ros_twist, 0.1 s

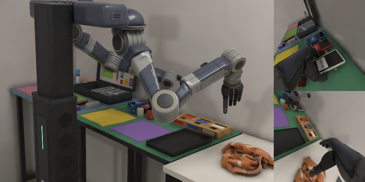R 388 -456 205, 0 0 -100, 86 50 0, 96, tips 15 -12 123, 21 106 124, 4 106 125, -13 107 122, -28 104 102. L 557 72 30, 24 0 -97, 1 -100 0, 74, tips 15 -2 124, 24 -92 125, 6 -92 125, -10 -41 66, -21 -39 60. Base. Camera -834 -1268 628, 65 72 -25, 74 -67 2

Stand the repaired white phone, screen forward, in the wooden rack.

right_twist: {linear: {x: 0.000, y: 0.000, z: 0.000}, angular: {x: 0.00, y: 0.00, z: 0.00}}
right_gripper: {position: 0.096}
right_thumb: {thumb_x: 0.000, thumb_y: 0.000, thumb_z: 0.000}
right_index: {index_x: 0.000, index_y: 0.000, index_z: 0.000}
right_middle: {middle_x: 0.000, middle_y: 0.000, middle_z: 0.000}
right_ring: {ring_x: 0.000, ring_y: 0.000, ring_z: 0.000}
right_little: {little_x: 0.000, little_y: 0.000, little_z: 0.000}
left_twist: {linear: {x: 0.000, y: 0.000, z: -0.011}, angular: {x: 0.00, y: 0.00, z: 0.00}}
left_gripper: {position: 0.074}
left_thumb: {thumb_x: 0.000, thumb_y: 0.000, thumb_z: 0.000}
left_index: {index_x: 0.000, index_y: 0.000, index_z: 0.000}
left_middle: {middle_x: 0.000, middle_y: 0.000, middle_z: 0.000}
left_ring: {ring_x: 0.000, ring_y: 0.000, ring_z: 0.000}
left_little: {little_x: 0.000, little_y: 0.000, little_z: 0.000}
cmd_vel: {linear: {x: 0.000, y: 0.000}, angular: {z: 0.00}}
